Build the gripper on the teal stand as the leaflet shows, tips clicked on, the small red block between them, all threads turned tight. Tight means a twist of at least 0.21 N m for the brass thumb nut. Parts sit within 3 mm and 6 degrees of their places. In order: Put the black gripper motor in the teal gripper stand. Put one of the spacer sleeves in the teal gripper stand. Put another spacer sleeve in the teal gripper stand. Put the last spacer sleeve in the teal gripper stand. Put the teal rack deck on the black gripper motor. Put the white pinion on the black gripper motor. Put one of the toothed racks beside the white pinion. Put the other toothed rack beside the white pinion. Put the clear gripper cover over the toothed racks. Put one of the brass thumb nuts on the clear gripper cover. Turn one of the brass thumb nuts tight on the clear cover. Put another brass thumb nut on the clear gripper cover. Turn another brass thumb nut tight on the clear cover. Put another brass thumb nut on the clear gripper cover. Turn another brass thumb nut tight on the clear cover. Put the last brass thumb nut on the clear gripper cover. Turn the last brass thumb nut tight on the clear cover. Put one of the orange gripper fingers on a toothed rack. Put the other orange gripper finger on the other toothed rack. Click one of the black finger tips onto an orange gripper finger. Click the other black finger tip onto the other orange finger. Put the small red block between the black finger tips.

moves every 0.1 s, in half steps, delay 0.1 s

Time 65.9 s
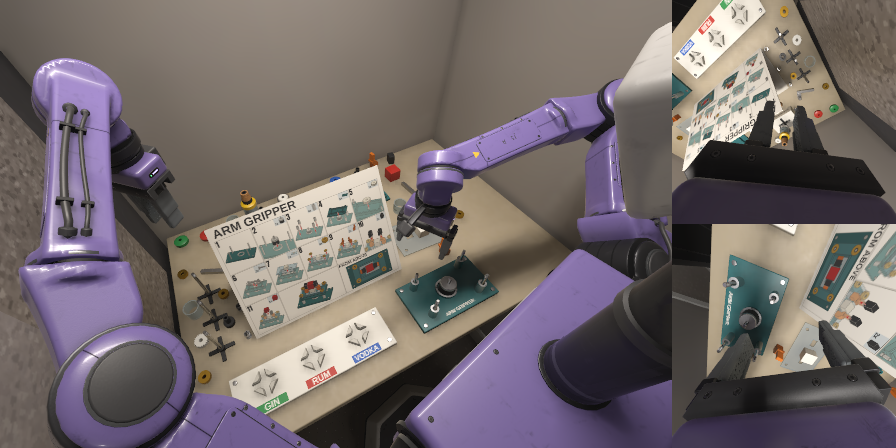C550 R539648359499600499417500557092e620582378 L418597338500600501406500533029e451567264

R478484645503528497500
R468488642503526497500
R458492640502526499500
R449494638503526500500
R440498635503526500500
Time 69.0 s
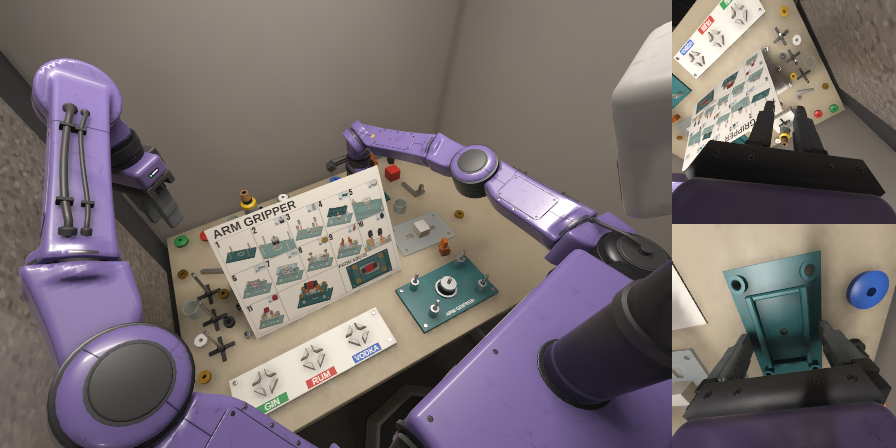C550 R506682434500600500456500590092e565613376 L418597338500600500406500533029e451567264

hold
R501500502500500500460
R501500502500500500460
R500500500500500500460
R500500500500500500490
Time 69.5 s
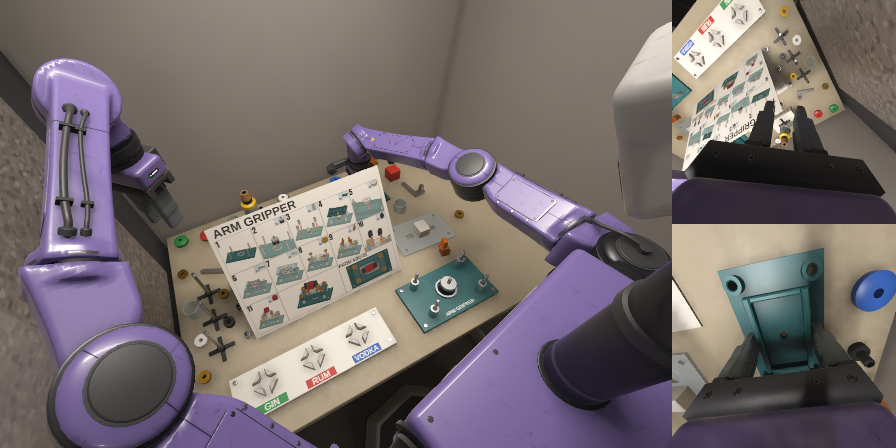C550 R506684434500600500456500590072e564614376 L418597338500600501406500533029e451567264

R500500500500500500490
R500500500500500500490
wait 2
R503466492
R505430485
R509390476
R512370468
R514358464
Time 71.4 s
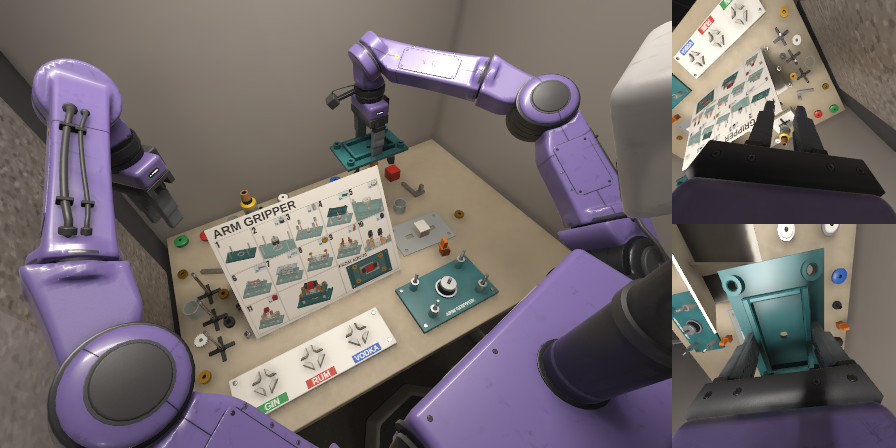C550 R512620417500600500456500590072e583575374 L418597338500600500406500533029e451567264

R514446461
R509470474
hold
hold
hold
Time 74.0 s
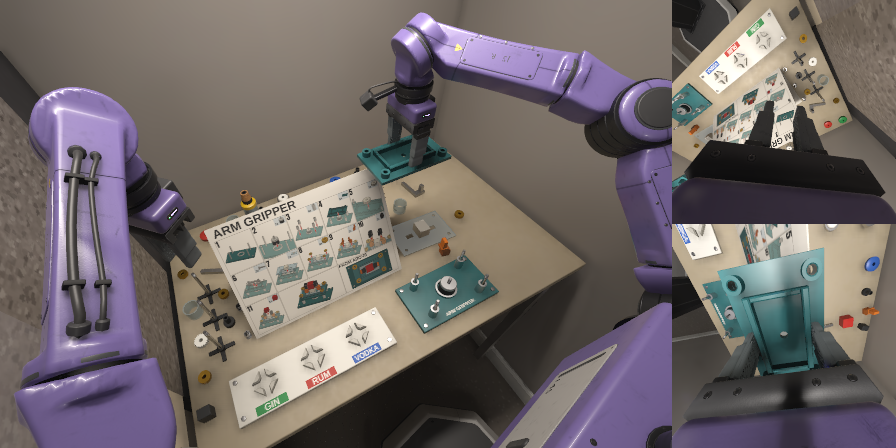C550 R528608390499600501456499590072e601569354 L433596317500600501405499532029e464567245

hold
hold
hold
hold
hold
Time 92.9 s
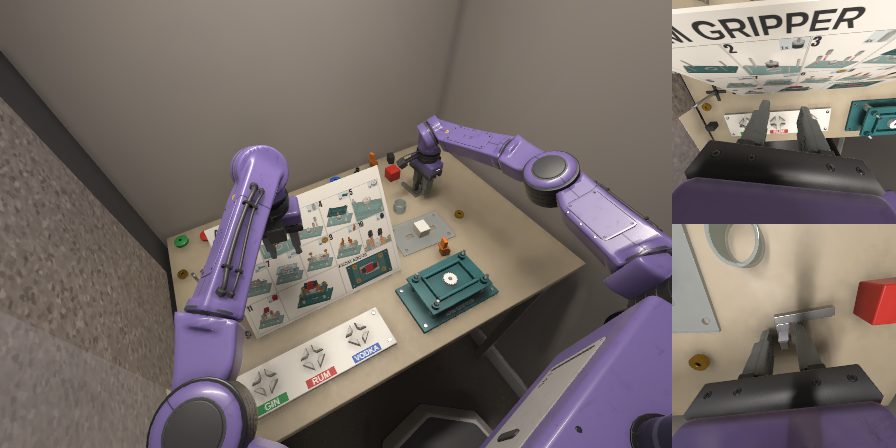C550 R557683437500600500448500585023e600611367 L463632343500600500598500520040e459594261

hold
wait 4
R498476483500508500500
R496456461500520500500
R494444426500538500500
R492448393500552500500
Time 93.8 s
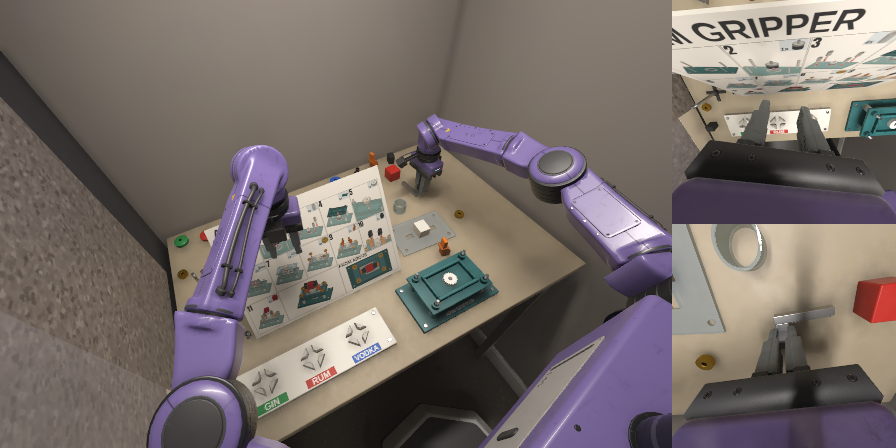C550 R557680435500600500451500587011e604607367 L463632344500600500598500520040e459594261

R489452372498560501500
R488456365498564501500
R488460362497566500500
R488466362497568500500
R488470362497568500500
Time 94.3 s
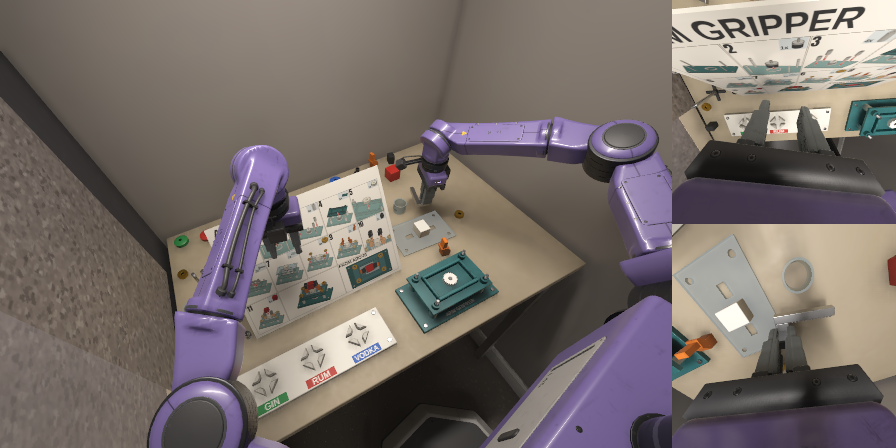C550 R555670411500600501491499600011e623594366 L463632343500600500598500520040e459594261

R488472362497568500500e543490489
R488474362499568498500
R488474362500568500500
R488474362500568500500
R487476360498568501500
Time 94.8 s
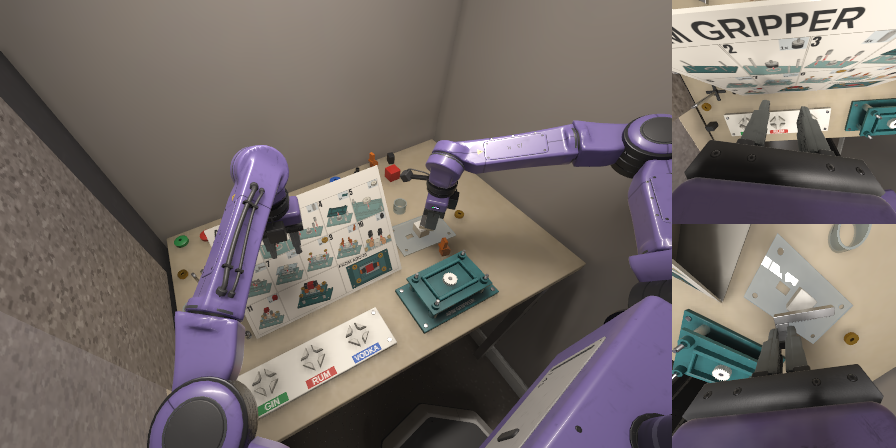C550 R552664382500600500540500592011e632591364 L463632343500600500598500520040e459594261

R487478360497568500500
R488484362497568500500
R489492372499562498500
R491498386499556498500
R492510414499542498500
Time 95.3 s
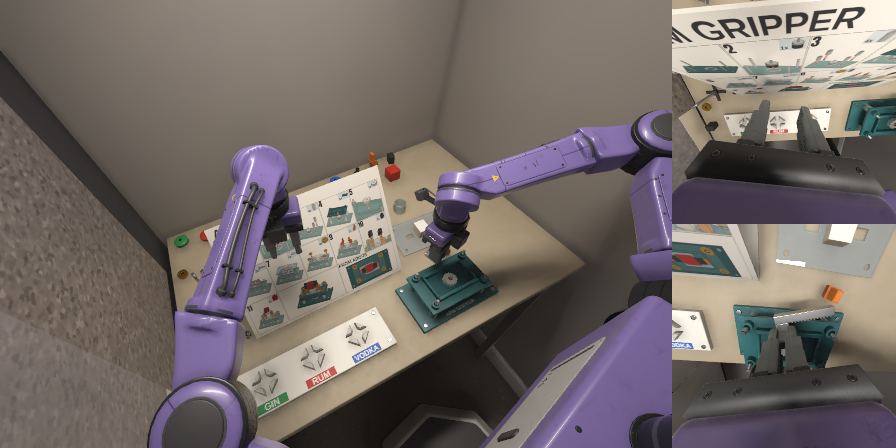C550 R549661353500600500578500562011e631589363 L463632343500600500598500520040e459594261

R494518444498528501500
R496518471
R499510487500506500500
hold
hold
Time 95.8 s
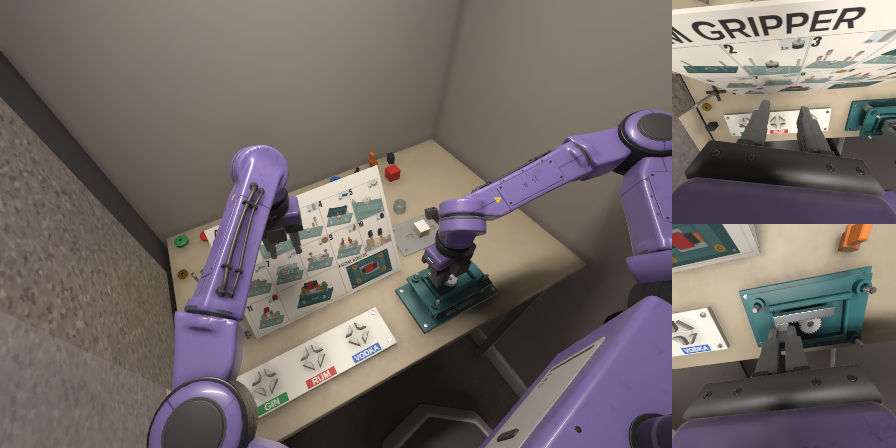C550 R548663341500600500589500545011e627589364 L463632343500600500598500520040e459594261

hold
hold
hold
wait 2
R500508500
R500516500
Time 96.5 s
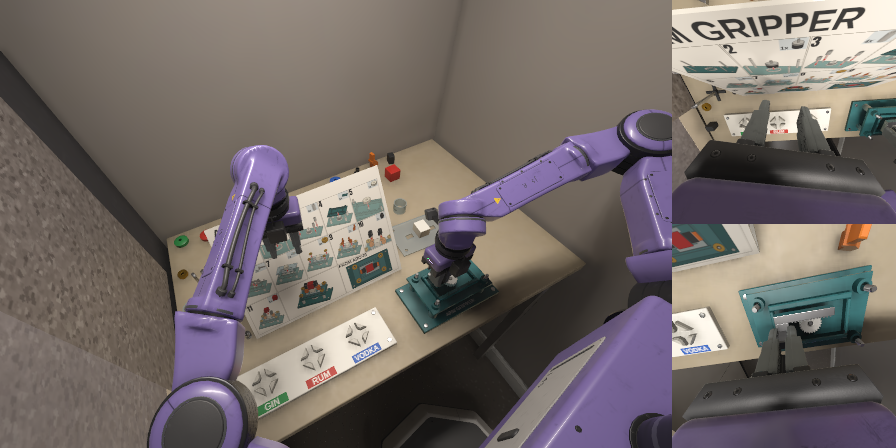C550 R548663341500600500589500545011e627589364 L463632343500600500598500520040e459594261

R500522500
R500522500
R500520500
R500518500
hold
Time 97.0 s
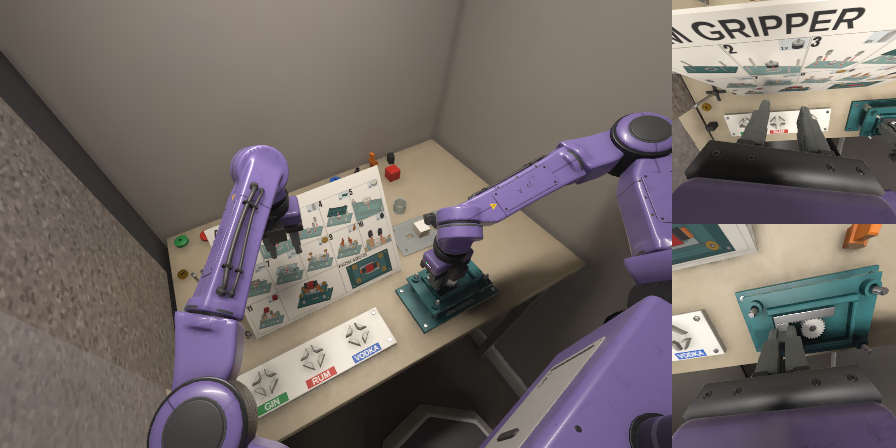C550 R548668341500600500589500545011e626591365 L463632343500600500598500520040e459594261

R502506499
hold
hold
R502502499500500500510 L500464500
R502498499 L500428500
R500478500 L500398500
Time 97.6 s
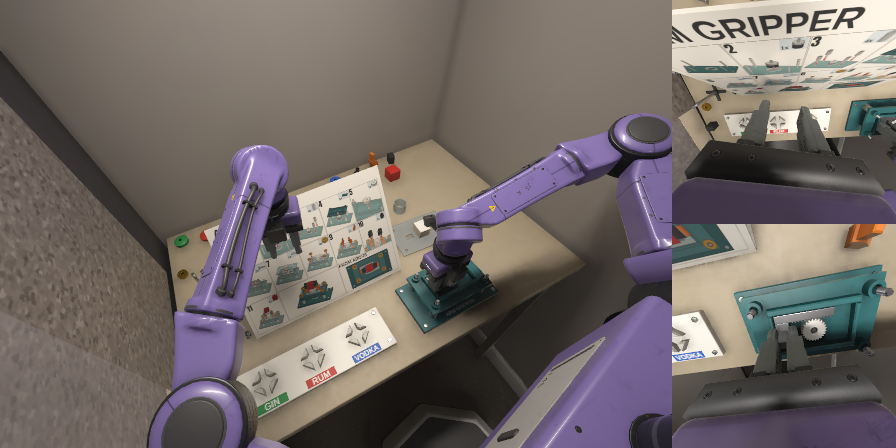C550 R548669341500600500589500545021e625592365 L463631343500600500598500520040e459593261

R502454499 L502394499e530450511
R500440500 L502412499
R499438498 L500436497
R499450498 L499464498
R500464500
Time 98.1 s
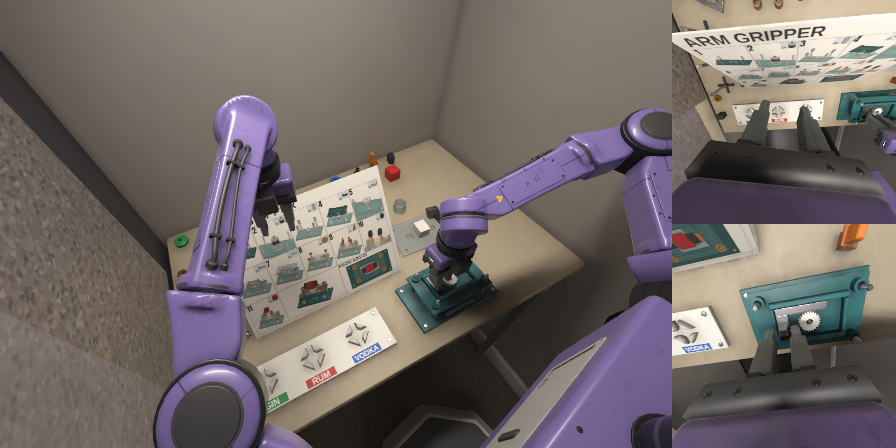C550 R548661341500600500589500545021e627588364 L463611343500600500598500520040e465583263

R498480501 L500494500
R500490500
hold
hold
R500500500
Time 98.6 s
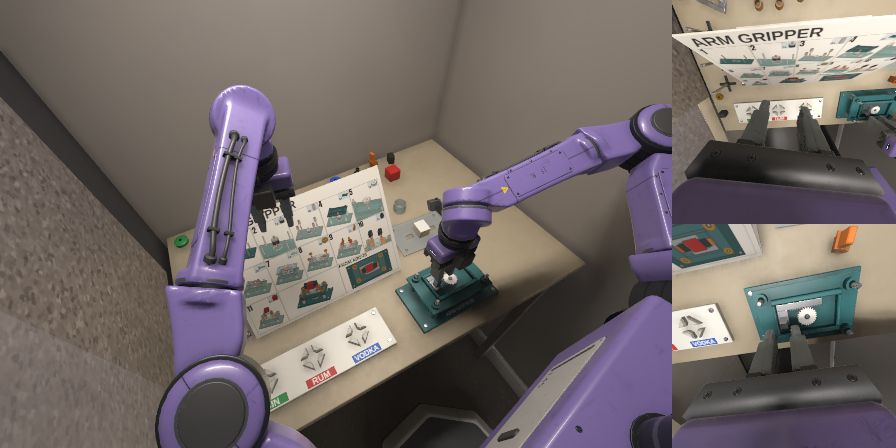C550 R548656341500600500589500545021e628586363 L463609343500600500598500520040e466582264

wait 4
R498500501
hold
hold
hold
B501500499
B508500494
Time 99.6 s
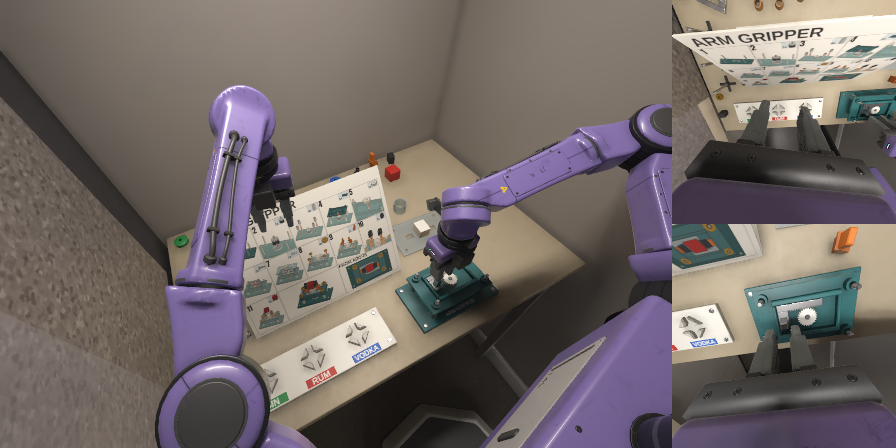C550 R548656341500600500589500545021e628586363 L463609343500600500598500520040e466582264

B522500484
B537499473
R497506511 L495508515 B549498465
B555498461
B557498461
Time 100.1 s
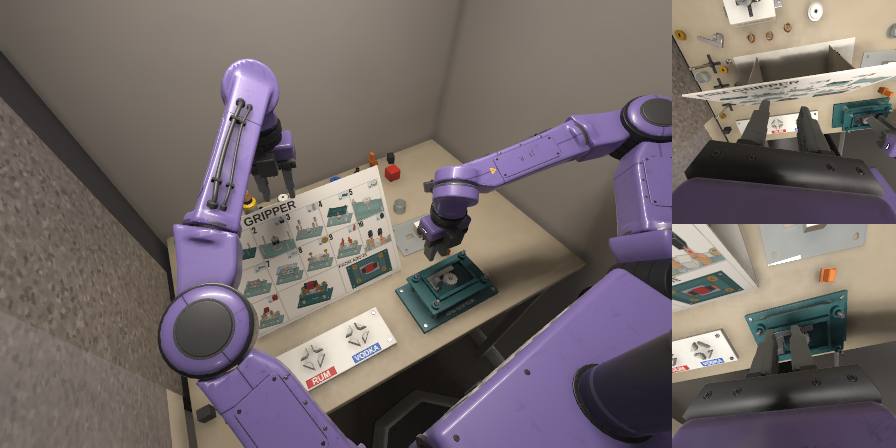C550 R547656357500600500593500537021e628586371 L462609367500600500599500511040e459582284

B553498463
B544499469
B531499479
B516500489
L500494490
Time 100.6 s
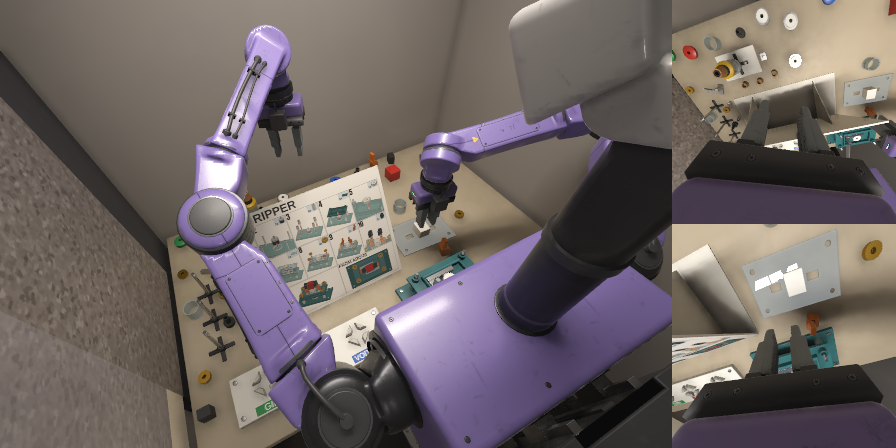C550 R547656380500600500596500526021e629586385 L464610400500600500600500500040e451582319

hold
R500496493
hold
hold
hold
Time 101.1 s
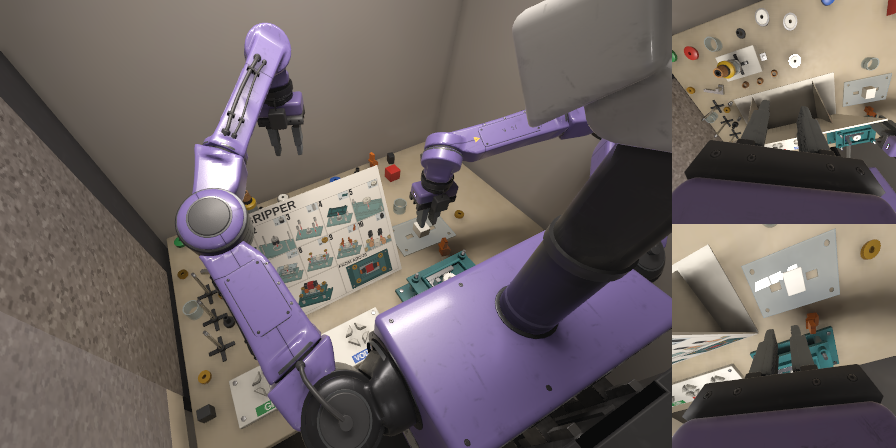C550 R547656379500600500596500526021e629586385 L464609398500600500600500500040e451582320

hold
hold
hold
hold
L474518491500482500500
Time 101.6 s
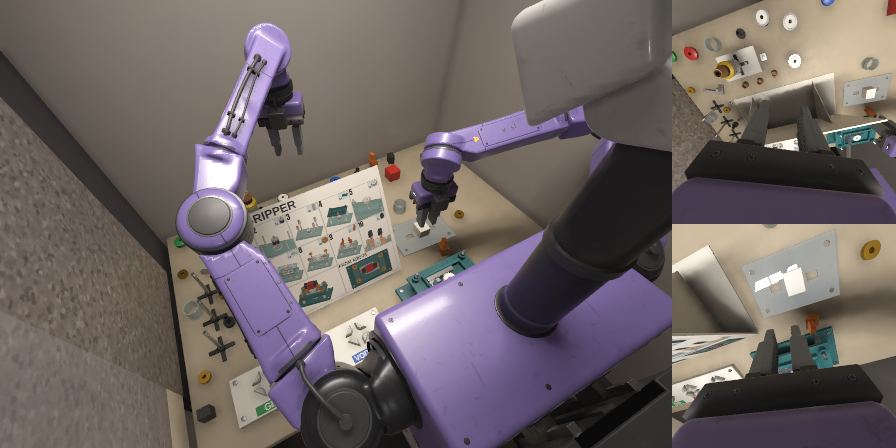C550 R547656379500600500596500526021e629586385 L464609398500600500600500500040e451582320

L448538475500460500500
L419558461500440500500
L401570452500426500492
L392576450500420500500e431530435
L389578450498418499500e439532435
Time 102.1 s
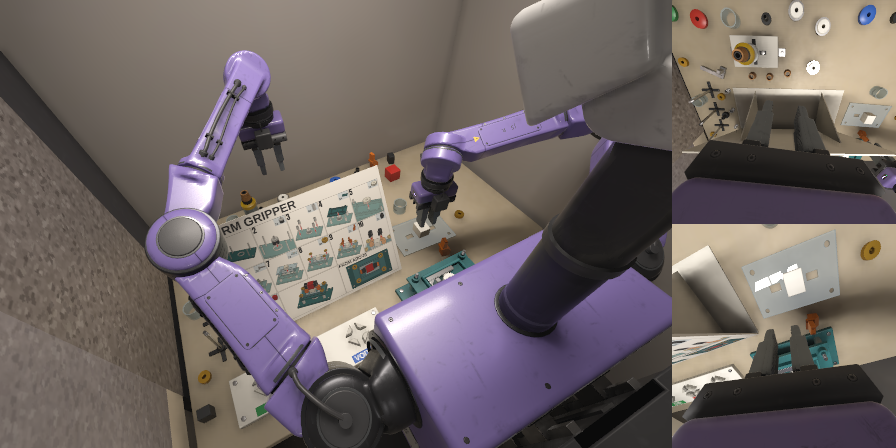C550 R547656379500600500596500526021e629586385 L450619392500600500594500535032e442584313

L392578450498418499500e446532436
L392578450498418499500e453532439
L398586452498422499500
L406596455498428496500
L419606458493436487500
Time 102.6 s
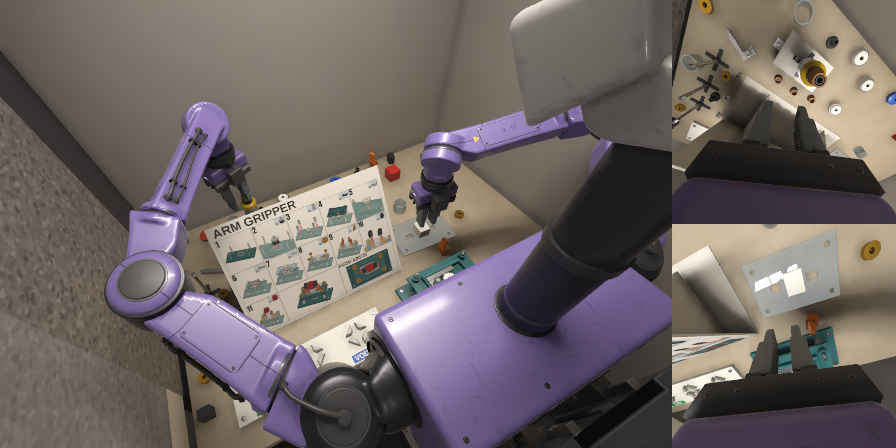C550 R547656380500600500596500526021e629586385 L427636382501600500558500582032e430591300

L428614462488440476500
L434616465489444469500
L437616467491446466500e489560494
L443604469494452468500e491558498
L452590474496458472500e495552504
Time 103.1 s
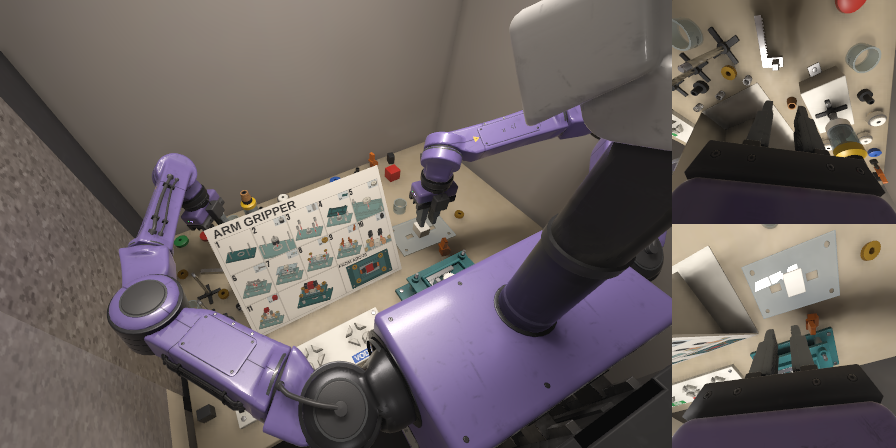C550 R547656380500600500596500526021e629586385 L413661374521598497518500598032e426601296

L463568482499468479500e499538504
L476548489499478484500e502532501
L486526495e502520501
L494512498500494497500e502510501
Le501500498
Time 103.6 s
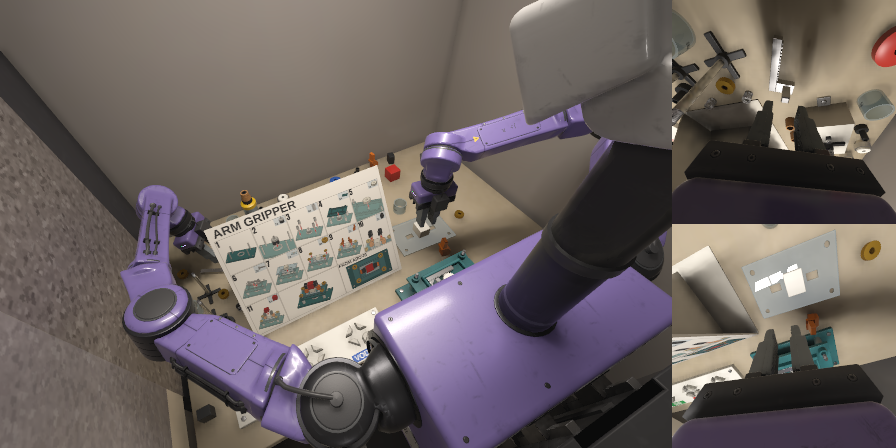C550 R547656380500600500596500526021e629586385 L406673371535594501499500600032e426610297

hold
hold
hold
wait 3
L500522500500498500500
L500542500500496500500
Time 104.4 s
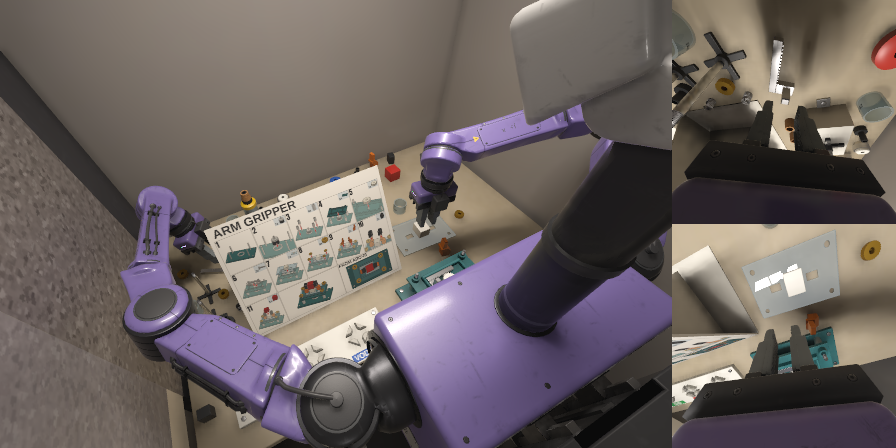C550 R547656380500600500596500526021e629586385 L406673371534594501498500600032e426610297

L500552500
L500544500
L500528500
hold
hold
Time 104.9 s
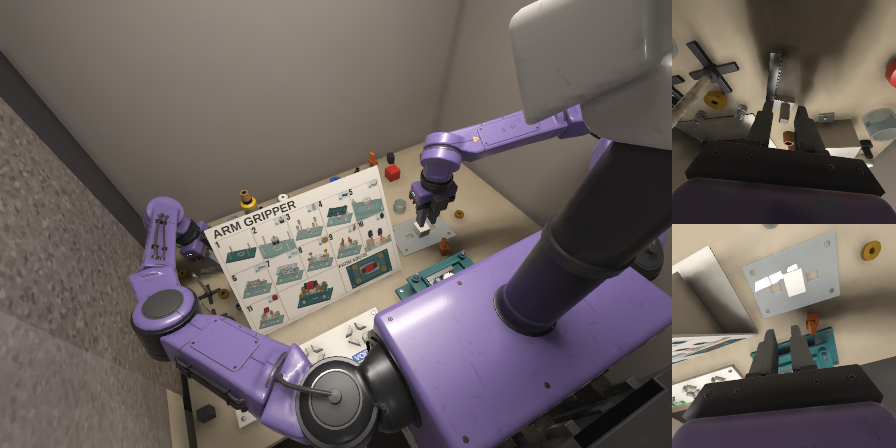C550 R546656380500600500596500526021e629586385 L406682371534594501496500600032e426613298

L500500500500500500468
hold
hold
hold
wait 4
R482486527 L503468500
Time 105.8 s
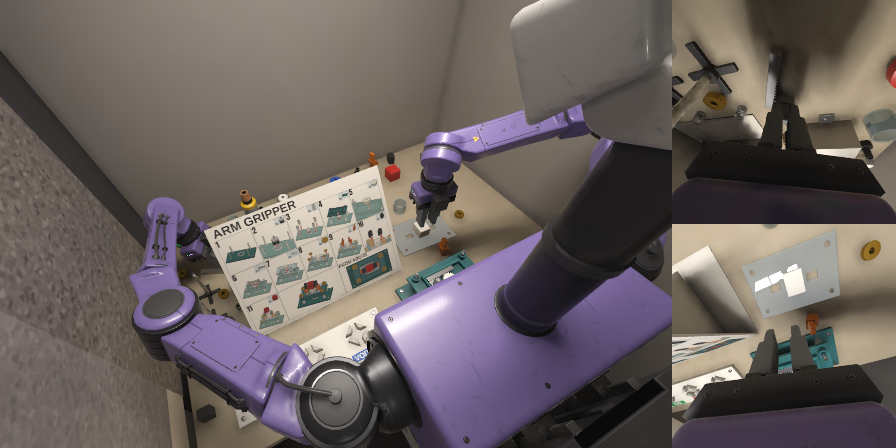C550 R547656380500600500596500526021e629586385 L406682371534594501496500600011e426613298

R465470556 L504434501
R446454584 L508400503
R437446598 L512382501
R434442606 L512374501e500454487
R432440609 L513370503
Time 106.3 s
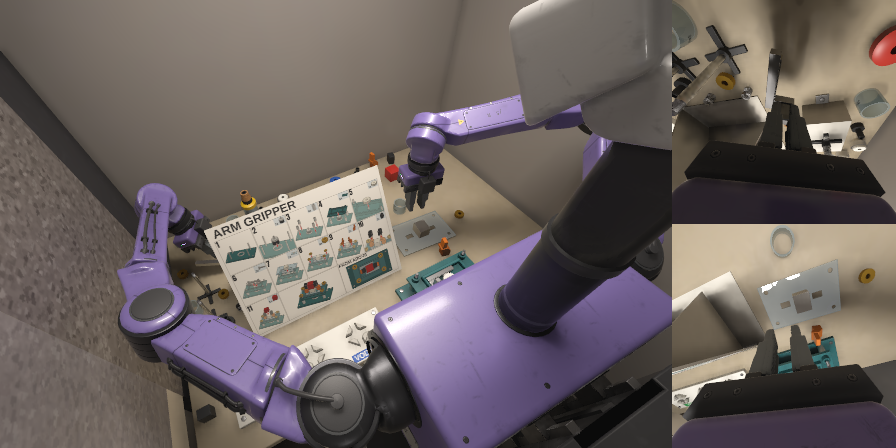C550 R539650391500600500596500526021e622583387 L407668371534594502496500600011e425607296

R430440611 L512370501
R432440609 L513370503
R437446603 L513370503
R443452590 L513370503
R456462570 L513370503
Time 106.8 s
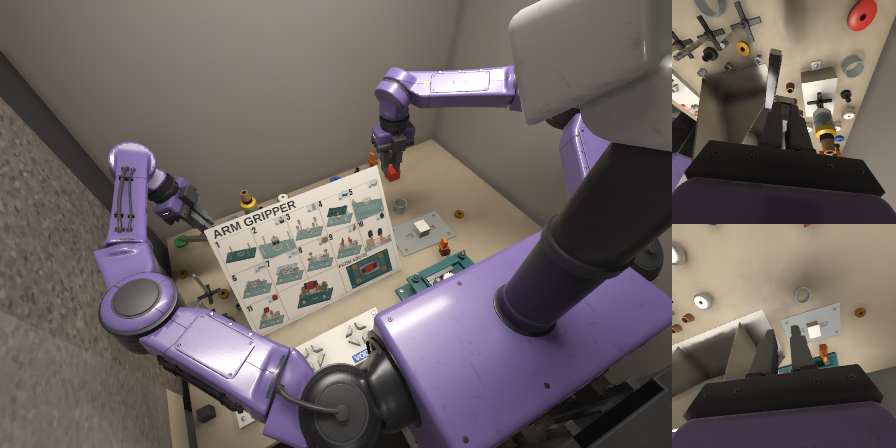C550 R525637414500600499596500526021e604579387 L409641372534594502496500600011e426596295

R468472551 L513374503500500500500
R483484529 L513384500
L512398501
L510422500
L507444500
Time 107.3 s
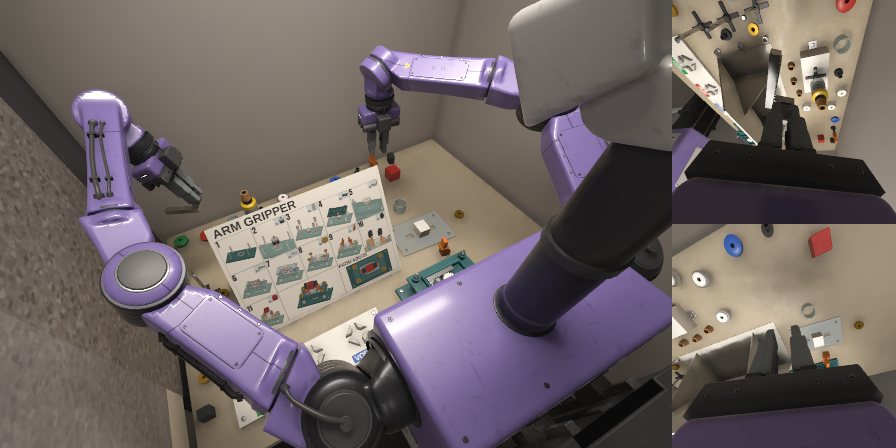C550 R518632425500600500596500526021e593579386 L412616372534594502496500600011e432585300

L503470500
L500486500
hold
hold
hold
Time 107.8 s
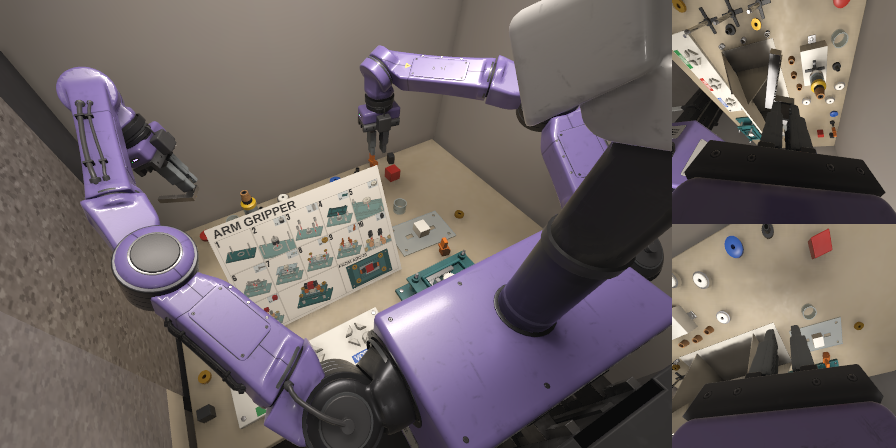C550 R518632425500600500596500526021e593579386 L412609373534594502496500600011e435582303

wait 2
B497500500
B488500500
B475500500
B462500502
B451500503
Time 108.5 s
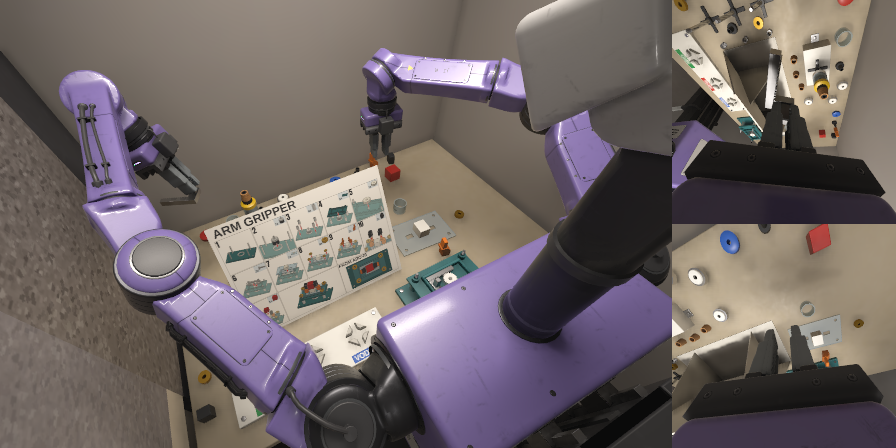C550 R520633422500600500597500526021e595579381 L414610370535594501496501600011e438582299

B444500503
B439500502
B437500502
B438500501
B442500501
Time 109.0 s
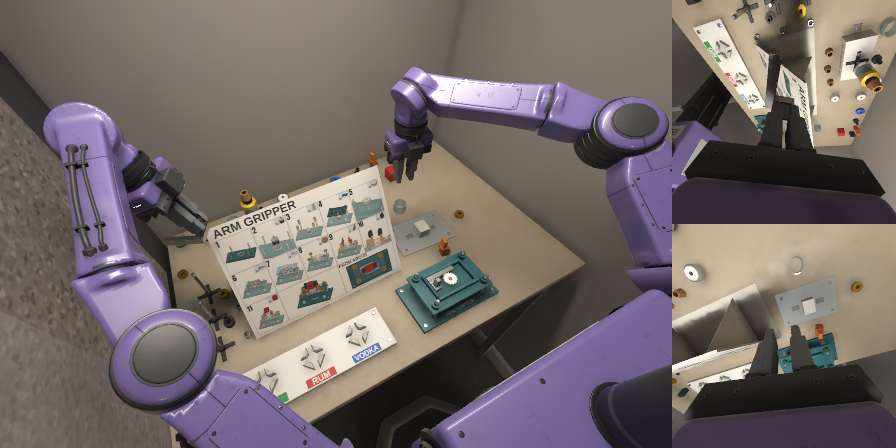C550 R533632393500600500596500526021e608579354 L428609341534594502496500600011e451582271

B449500500
B459500500
B472500500
R497504508 B485500500
B498500495
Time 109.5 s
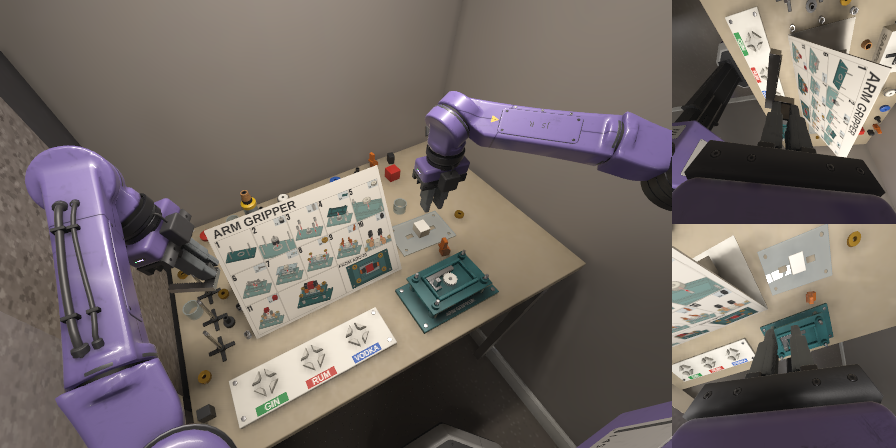C550 R544631369500600501596500527021e619579332 L439608317534594502495499600011e462582249

B510499483
B522499465
R504504508 L504502511 B531498449
B538497438
R507504507 L508500510 B542497433
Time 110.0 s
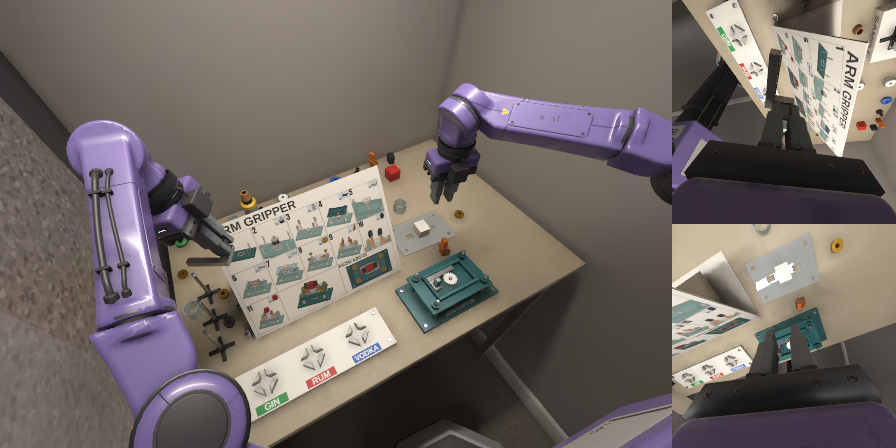C550 R553631379500600501598500518021e625579335 L444609335535594499504499600011e461582265

B543497434
B541497438
B535498446
B527498460
B517499475
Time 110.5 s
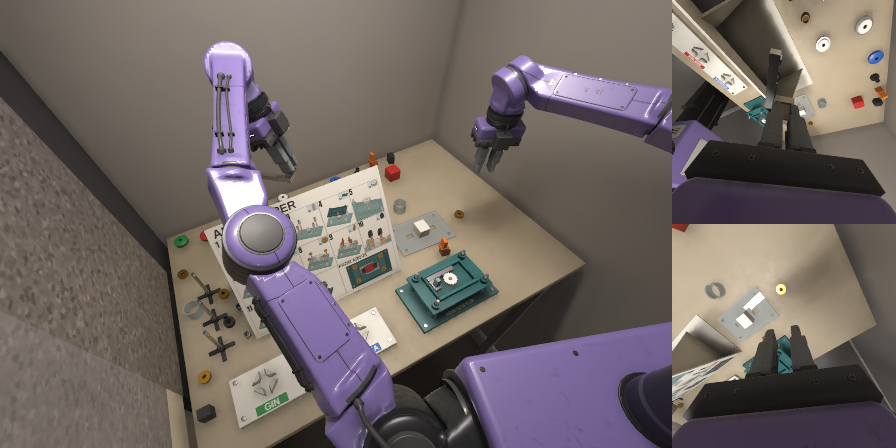C550 R585632403500600500600500494021e643579342 L468609387533594490528500596011e468582313

R498496493 L497496491
R494494492 L493496490
hold
hold
hold
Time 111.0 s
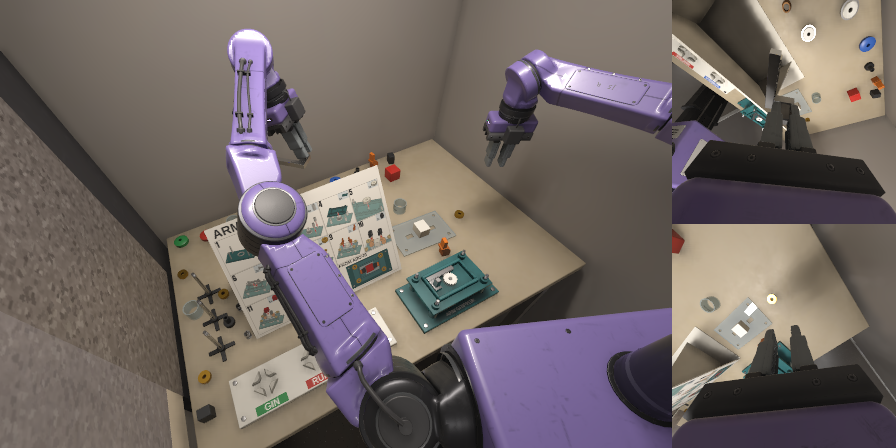C550 R590631405500600500600500490021e646579343 L473609394533594489532500595011e470582322

hold
hold
R499498498
hold
hold
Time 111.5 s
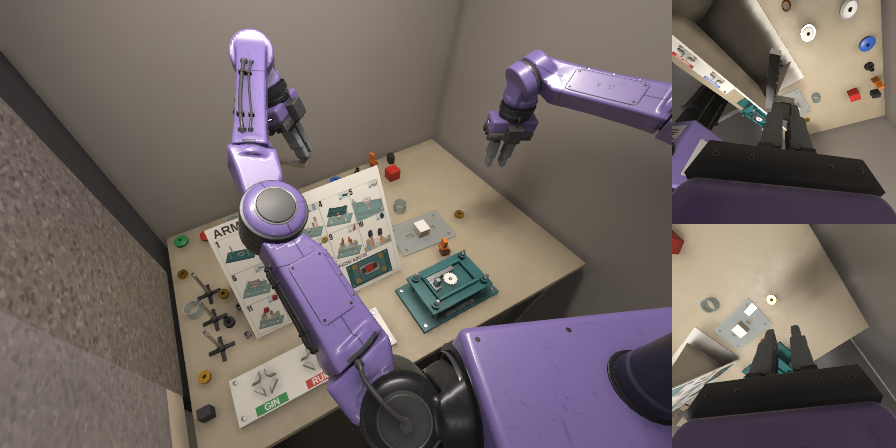C550 R591632406500600500599500490021e646579343 L473609395532594489532500595011e470582322

hold
hold
L529500486500494500500
L559502469500486500500
L590504456500478500500
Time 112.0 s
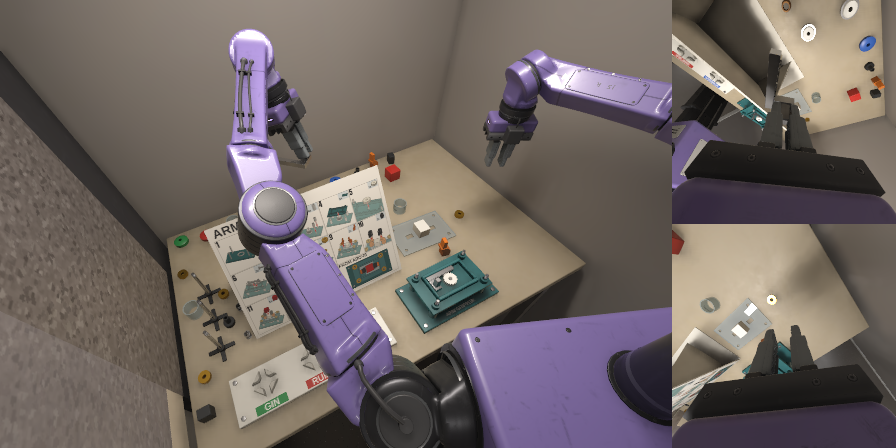C550 R591632406500600500599500490021e646579343 L474609395533594489531500595011e469582321

L608506446500474500500
L619510441501472498500e450498442
L621516442501472498500e460502451
L619526443501472498500e469506464
L614538444499474498500
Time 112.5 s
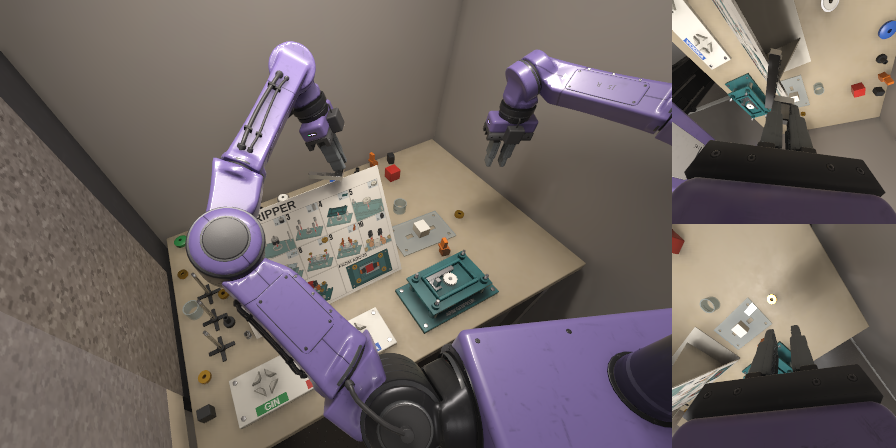C550 R591632406500600500599500490021e646579343 L496611384534594496513500599011e457580308

L609552447498474499500
L607562448498476499500
L605568449500476500500
L602572451501476498500
L602572451501476498500
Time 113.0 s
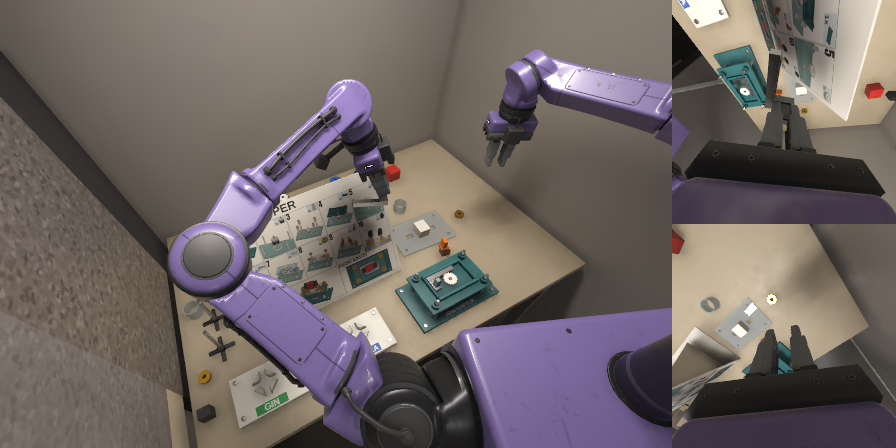C550 R591632406500600500600500490021e646579343 L519622373534594502495500600011e454581304

L602572451501476498500e510500515
L603570449500476500500e520494525
L603572449500476500500
L603572449500476500500
L602572451501476498500
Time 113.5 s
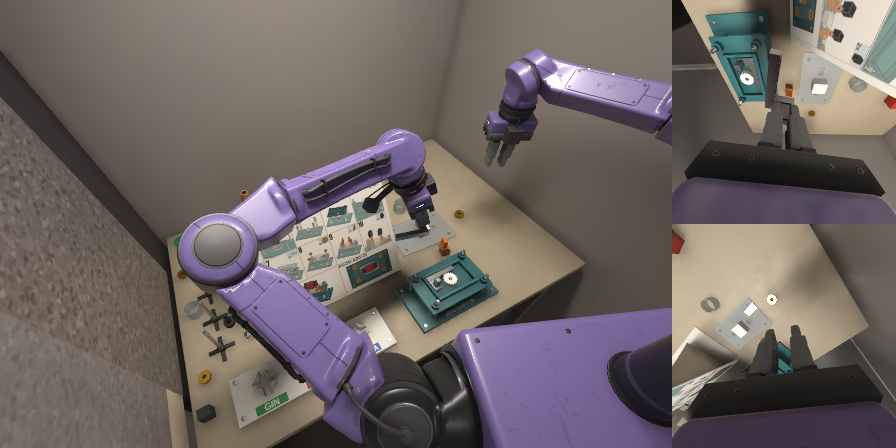C550 R591632406500600500600500490021e646579343 L541638363533594508477500597011e457580307

L602570451501476498500e563472548
L600570452501476498500e575472551
L588568457499478498500e577476550
L571566465499484498500e572482544
L544558478500490500500e552494534
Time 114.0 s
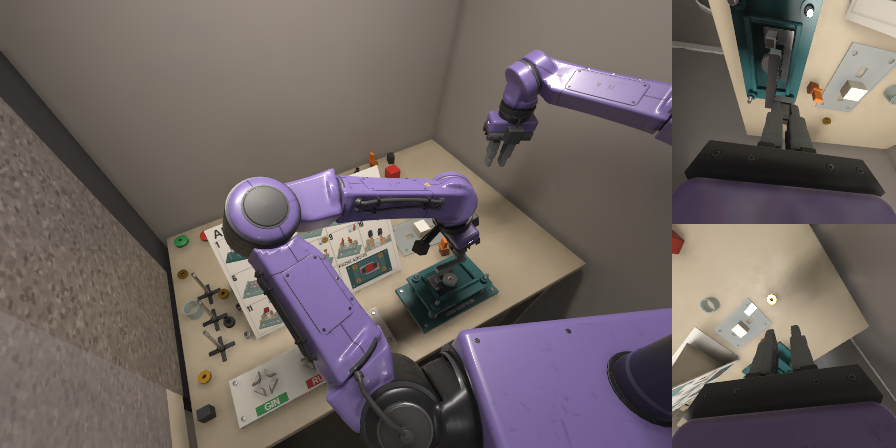C550 R591632406500600500600500490021e646579343 L562653353531594514460500592011e471574317

L520546487e532502524
L506528493500498500500
L501514498
hold
hold
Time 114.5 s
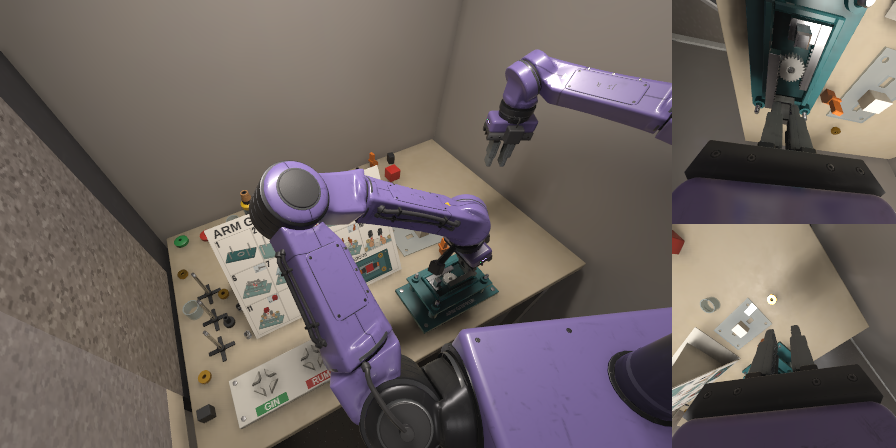C550 R591632406500600500600500490021e646579343 L567662350531594515456500590011e478574322

hold
hold
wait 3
L501510498
L501522498
L501530498
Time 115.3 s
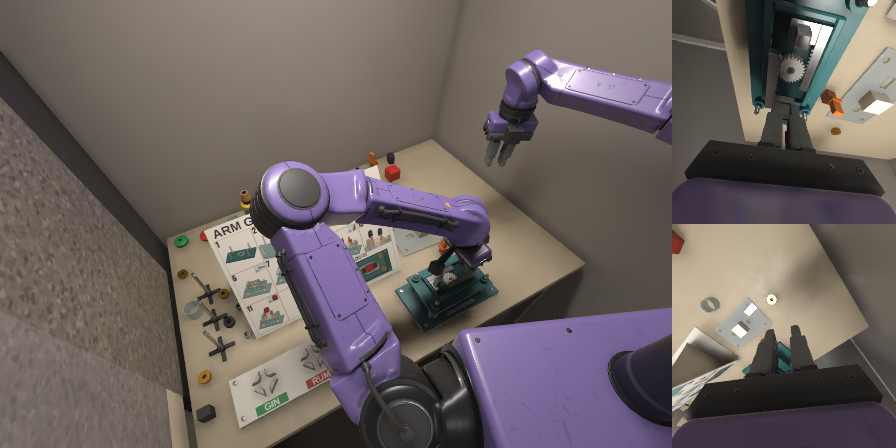C550 R591632406500600500600500490021e646579343 L567663350531594515456500590011e478574323

L498528499
L498518499
hold
L501502498
L501500498
